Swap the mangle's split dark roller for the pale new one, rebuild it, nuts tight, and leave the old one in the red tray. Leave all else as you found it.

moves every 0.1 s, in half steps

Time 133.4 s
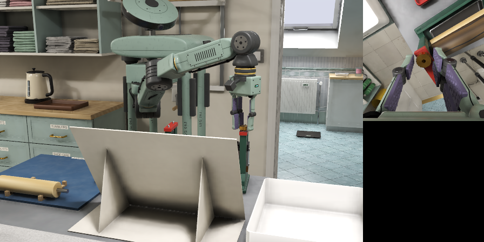C513 R547569555500600500438500578034e480537608

R498500499500614500500
R500500500500606500489
R500500500500566500500
hold
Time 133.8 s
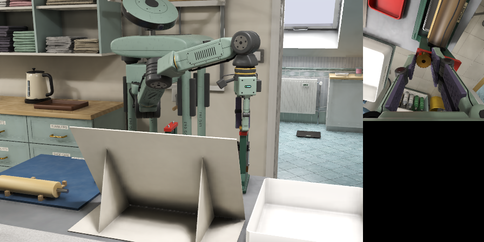C513 R547569555500600500495500600025e480535608

hold
R500500500500492500500
R500500500500452500500
R500500500500408500497
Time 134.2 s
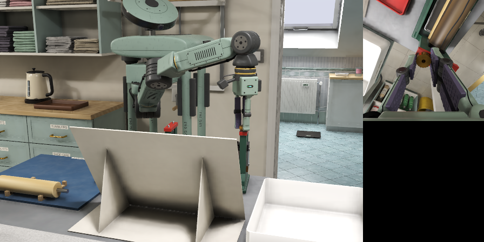C513 R547569555500600500470501596025e480535608

R500500500500390500500
R498500499500384500500
R498500499500382500500
R499500497500386500500
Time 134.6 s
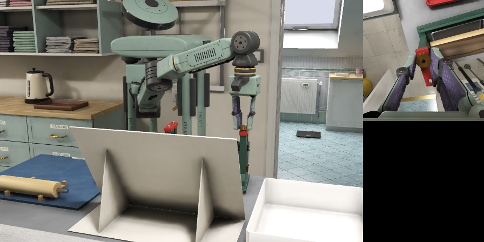C513 R547569555500600500412500548025e480537607

R501500498500384500500
R501500498500386500500
R501500498500386500500
R501500498498384499500
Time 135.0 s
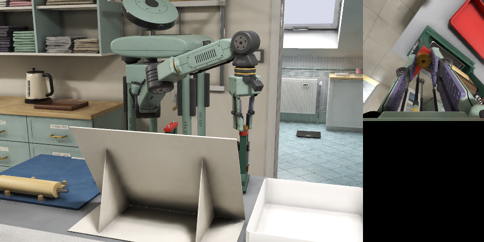C513 R547569555500600501412500453025e481539606

R501500498498388499500
R501500498498386499500
R501500498498384499500
R501500498498386499500
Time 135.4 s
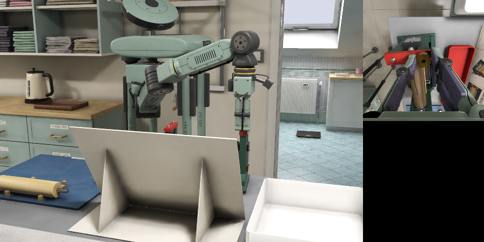C513 R547569555500600500468500405025e480540606

R501500498500382500500
R503500499500384500500
R503500499498384499500
R503500499498384499500
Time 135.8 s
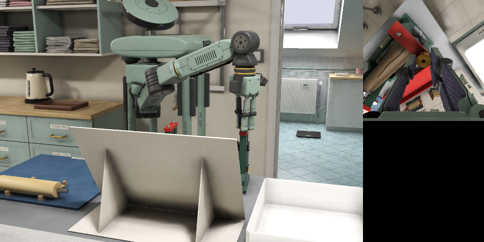C513 R547569554500600500561500421025e481542605

R503500499500384500500
R502500501500384500500
R502500501498384499500
R502500501500384500500
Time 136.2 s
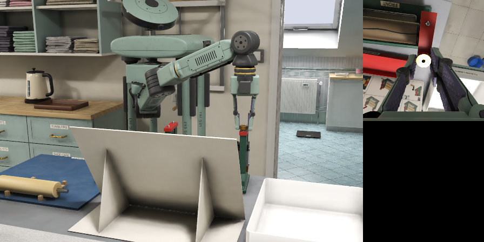C513 R547568554500600500600500497025e481543605

R502500501500386500500
R502500501500392500500
R500500500500434500500
R500500500500478500500
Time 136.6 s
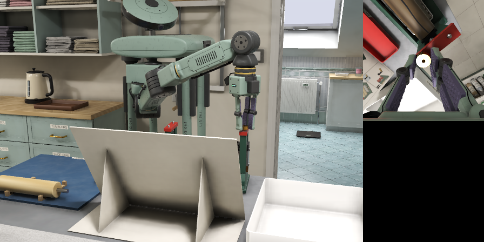C513 R547568554500600500583500555025e481543605

R500500500500496500500
hold
hold
R500500500500500500509
hold
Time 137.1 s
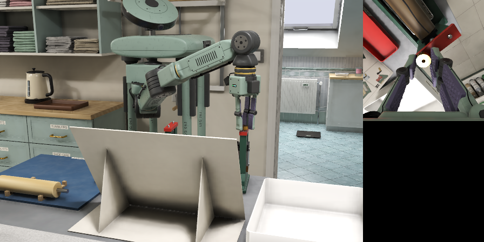C513 R547568554500600500582500557026e481543605

hold
hold
R500500500500508500500
R500500500500550500500
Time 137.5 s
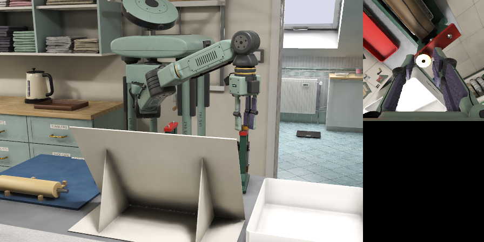C513 R547568554500600500584500555034e481543605

R500498500500592500500
R500498500500612500500
R500500500500614500500
R500500500500612500500
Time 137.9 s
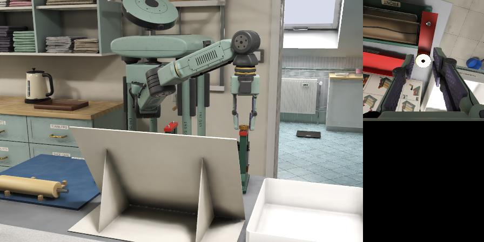C513 R547568554500600500598500479034e481542605

R500500500501612498500
R500500500501616498500
R500500500500616500500
R500500500500614500500
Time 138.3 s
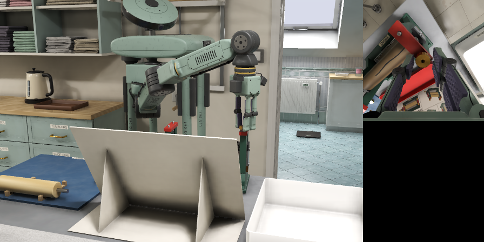C513 R547568554500600500547500412034e481541606

R499500502500614500500
R500500500500614500500
R500498500500614500500
R500498500500614500500
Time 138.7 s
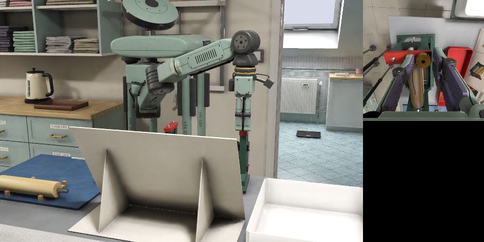C513 R547568554500600500462500408034e481540606

R500500500501612498500
R500500500501614498500
R500500500500614500500
R500500500500616500500e498500499
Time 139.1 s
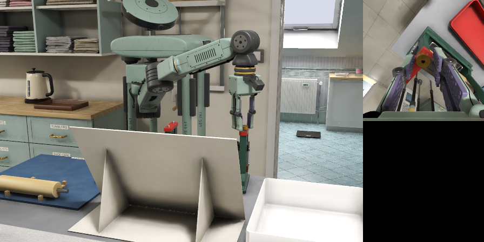C513 R547568554500600500405500469034e480538607

R500500500500618500500
R500500500500614500500
R500500500500616500500
R500498500500612500500
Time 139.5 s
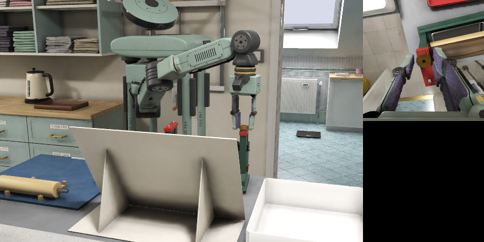C513 R547568554500600500416500554034e480538607

R500500500501614498500
R500500500501614498500
R500500500502606501489
R500498500500568500500
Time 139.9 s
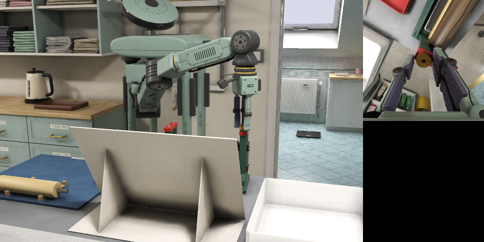C513 R547568554500600500476500597034e481536608

R500500500500522500500
hold
hold
R500500500500498500496
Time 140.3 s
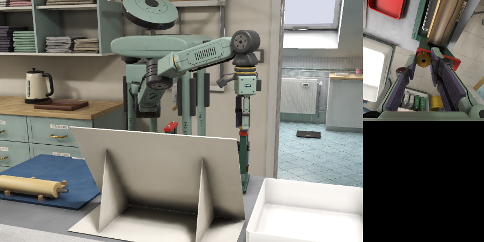C513 R547568554500600500496500600025e480536608

R500500500500492500500
R500500500500452500500
R500500500500408500500
R500500500500388500500
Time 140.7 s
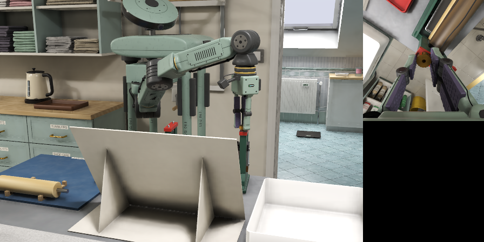C513 R547568554500600500460500592025e481537608

R500500500500386500500
R500500500500384500500
R500500500498386499500
R500500500498386499500
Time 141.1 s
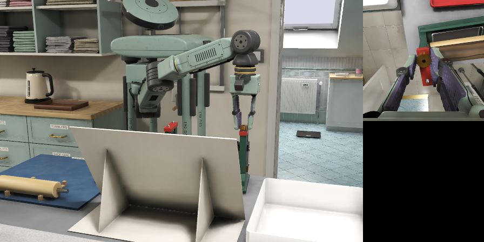C513 R547568554500600500404500527025e481538607

R500500500500386500500
R500500500500388500500
R500500500500388500500
R498500499500384500500
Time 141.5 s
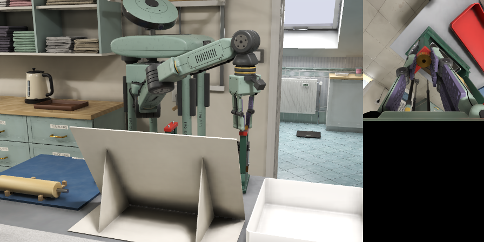C513 R547568555500600500417500444025e481540606

R501500498498386499500
R501500498498386499500
R501500498500386500500
R501500498500386500500
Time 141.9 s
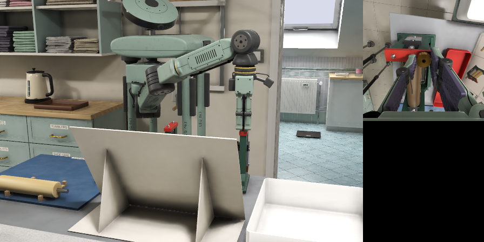C513 R547568555500600500490500401025e481541606

R501500498498384499500
R501500498498384499500
R501500498500386500500
R501500498500384500500
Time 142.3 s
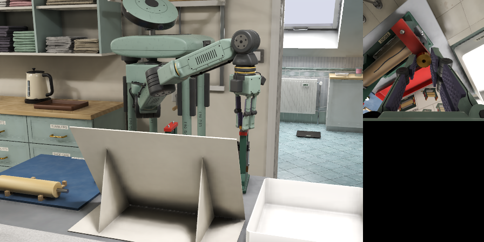C513 R547568555500600500570500429025e481542605

R501500498498384499500
R501500498498386499500
R501500498500384500500
R503500499500388500500
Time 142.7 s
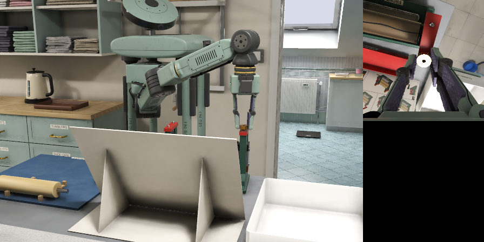C513 R547568554500600500600500508025e481543605

R503500499500392500500
R503500499500432500500
hold
hold
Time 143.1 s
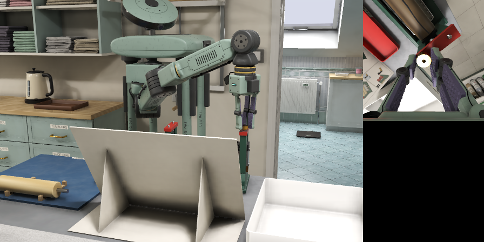C513 R547568554500600500583500556025e482543605

hold
R502500501500500500510
R502500501500500500509
hold
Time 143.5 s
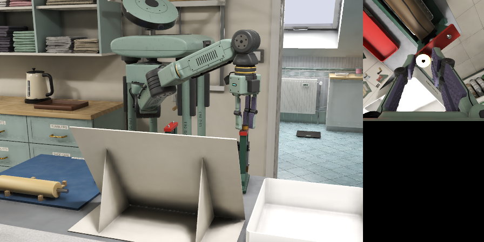C513 R547568554500600500582500557033e482543605

hold
R498500499501526498500
R500500500501572498500
R500500500500604500500
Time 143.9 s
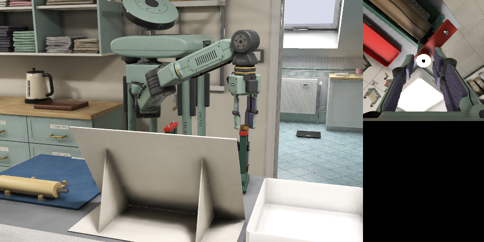C513 R547568554501600500594499534034e481543605

R500500500500614500500
R500500500500616500500
R500500500500614500500
R500500500500616500500
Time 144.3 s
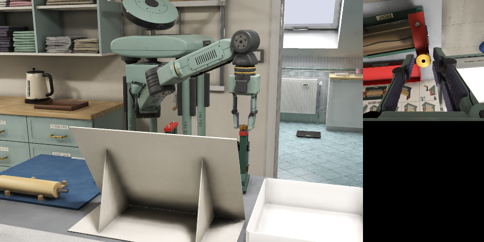C513 R547568554500600500587500450034e481542605

R500500500500616500500
R500500500500616500500
R500500500501616498500
R500500500501614498500
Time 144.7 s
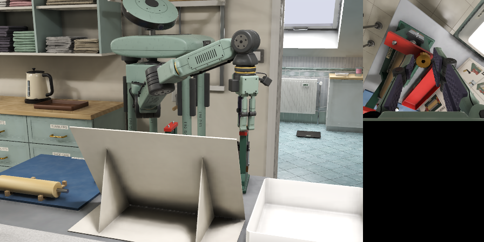C513 R547568554500600500516500401034e481541606

R500500500500614500500
R500500500500616500500
R500500500500616500500
R500500500500612500500
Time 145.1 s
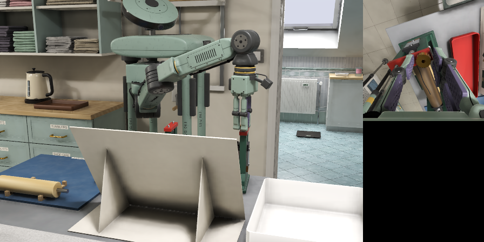C513 R547568554500600500443500418034e481539606

R500500500500616500500
R500500500500616500500
R500500500501616498500
R500500500501616498500
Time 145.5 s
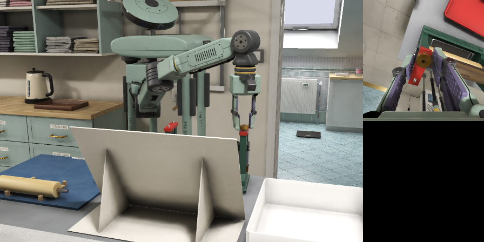C513 R547568555500600500400500502034e480538607

R500500500500616500500
R500500500500612500500
R500500500500616500500
R500500500500614500500e502500501
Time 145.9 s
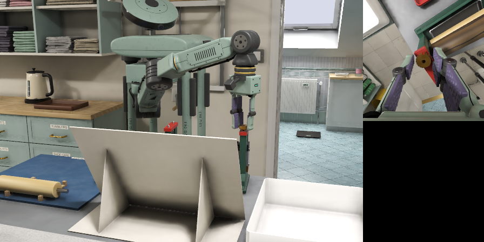C513 R547568554500600500438500578034e480536608

R500500500500614500500
R501500498500588500489
R500498500500542500500
hold
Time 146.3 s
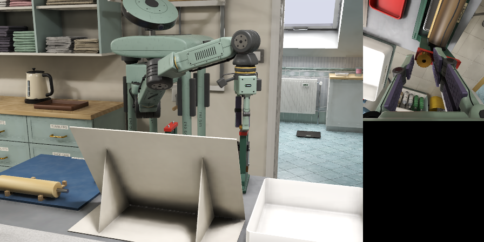C513 R547568554500600499495501600034e481536608

hold
hold
hold
hold
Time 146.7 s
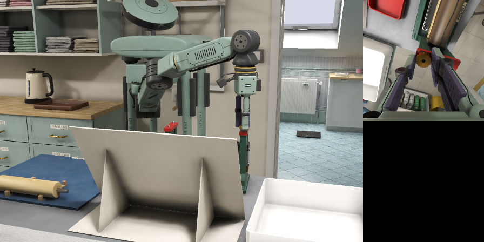C513 R547568554500600500495500600027e480536608

hold
R500500500500474500500
R500500500500428500497
R500500500500396500500
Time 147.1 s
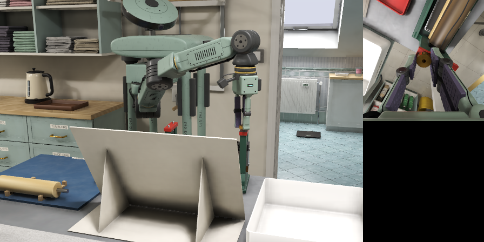C513 R547568554500600500470501595025e480536608

R500500500500388500500
R500500500500388500500
R500500500500386500500
R500500500500384500500
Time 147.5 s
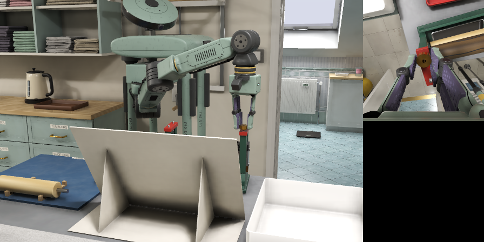C513 R547568554500600500407500538025e481538607

R500500500500386500500
R498500499500384500500
R498500499500384500500
R499500497498386499500
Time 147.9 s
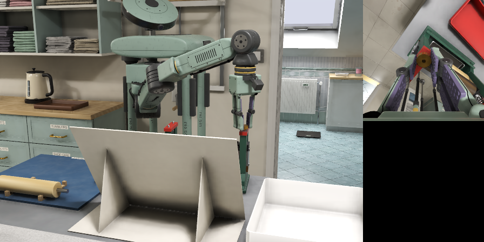C513 R547568555500600500407500463025e481540606

R501500498498388499500
R501500498498384499500
R501500498500384500500
R501500498498384499500
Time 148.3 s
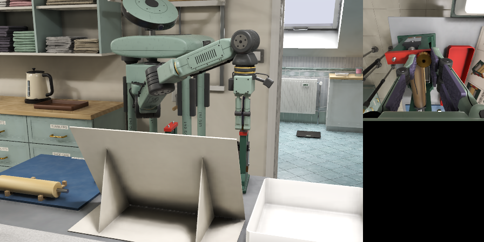C513 R547568555500600501479501402025e481541606

R501500498498386499500
R501500498498386499500
R501500498498386499500
R501500498498384499500
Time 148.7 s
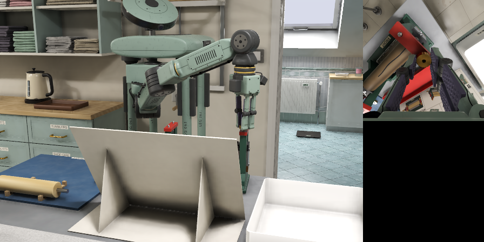C513 R547568555500600500562500422025e481542605

R503500499500386500500
R503500499500386500500
R503500499498384499500
R503500499498386499500
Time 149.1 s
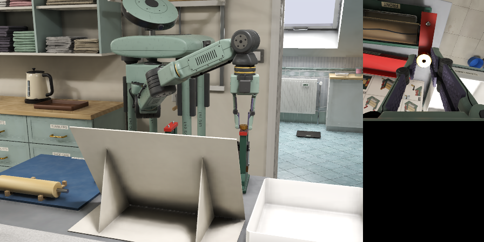C513 R547568554500600500600500498025e482543605

R503500499500386500500
R502500501500412500500
R502500501500458500500
hold
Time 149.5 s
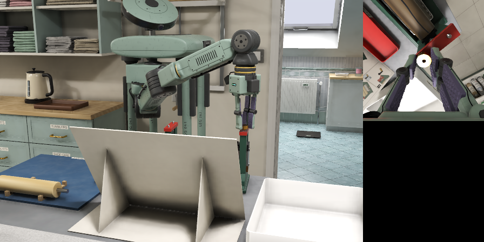C513 R547568554500600500583500556025e482543605

hold
hold
R500496500
R500492500
R500488500
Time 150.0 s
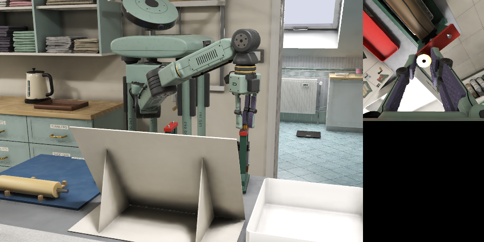C513 R547567554500600500583500556025e483543605

R500490500
R500494500
hold
hold
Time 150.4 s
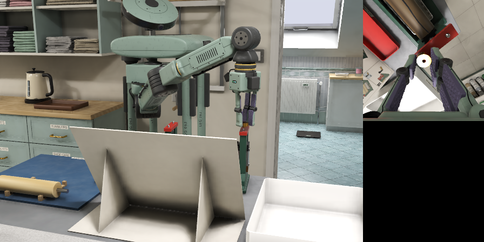C513 R547566554500600500583500556025e483542606

R482478508500512500500
R458460517500528500500
R426464526500546500500
R403482533501562498500
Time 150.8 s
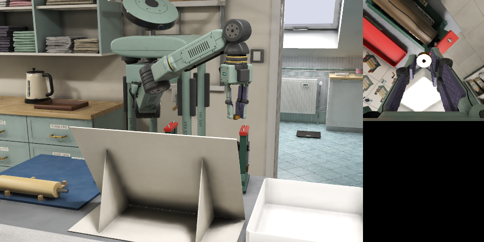C513 R539560558500600500592500539025e473539605

R387494537501572498500
R383498540503574499500e365488515
R381498543503574499500e371486528
R383498544502574501500
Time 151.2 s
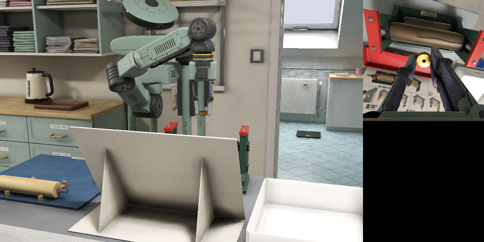C513 R517559565501600499600499491025e443537608

R379498542504576500500
R380498541504576500500
R382500542503574499500
R381504543502576501500
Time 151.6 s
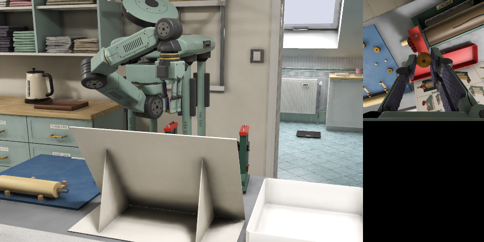C513 R487559575501600499575499434025e418535620

R382516542502576501500
R388532540503576499500
R396548538503574499500
R398562535502576501500
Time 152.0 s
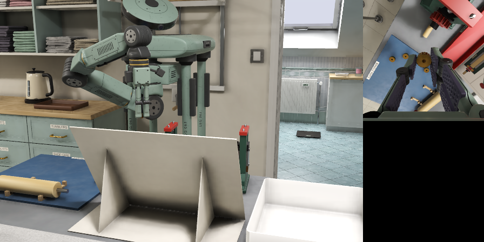C513 R463565584501600499526499404025e398537639

R401568534503574499500
R405570534503574499500
R406572533502574501500e455514592
R408572534502572501500e464512592
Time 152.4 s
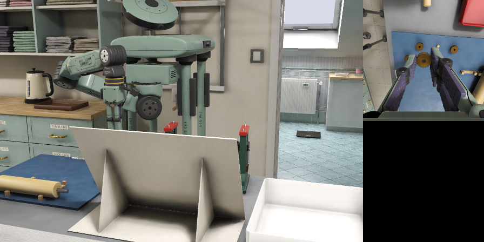C513 R441582591500600500469500405025e385541659

R411572533500572500500
R414576531500572500500
R428588527502570501500
R448594518502562501500
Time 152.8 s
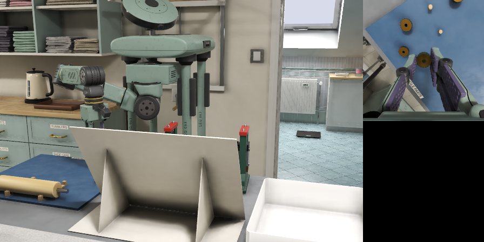C513 R423599598501600500423501436025e379546677

R472582509500538500500
R490562506
R496538502
R500518500
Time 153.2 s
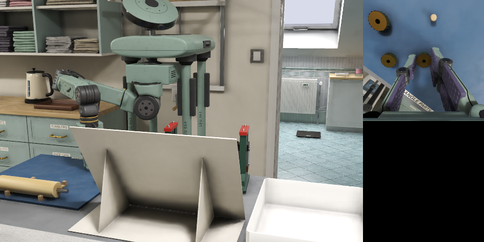C513 R419613599501600500414501450025e377551680

hold
R500502500
hold
hold
R500500500
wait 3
R500500500500500500511
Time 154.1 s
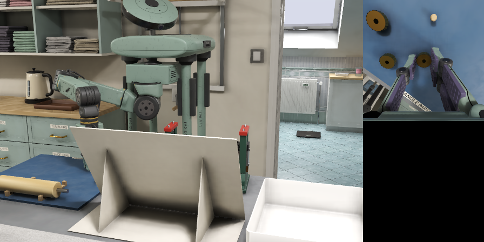C513 R418614599501600500414500449025e377551680

hold
hold
hold
R500494500
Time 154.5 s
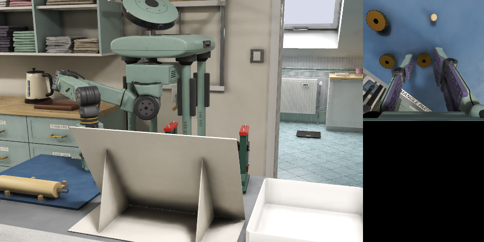C513 R418615599501600500414500449036e377551680

R500482500
R504464498500502500504
R516444493500508500500
R535430488500514500500e507486472
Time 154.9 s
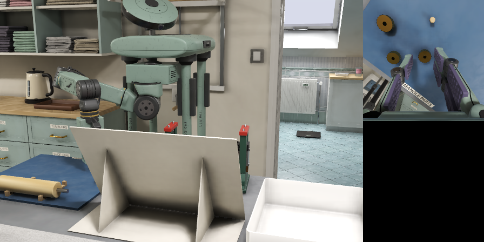C513 R420607599501600500412500452040e378547679

R558422481500522500500e513482452
R578418474500528500500e522470432
R589418472502530501500e528468421
R596418468500530500500e537468415
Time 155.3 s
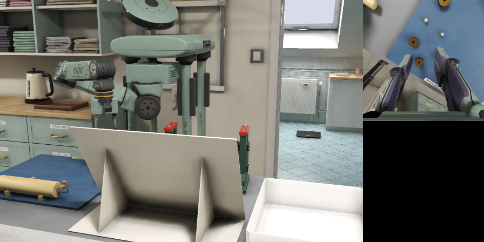C513 R433591594500600499406500467040e383541666

R594420467501530498500e543468416
R593420469501530498500e550468416
R593422469500530500500e557468420
R598424468500530500500e566476413
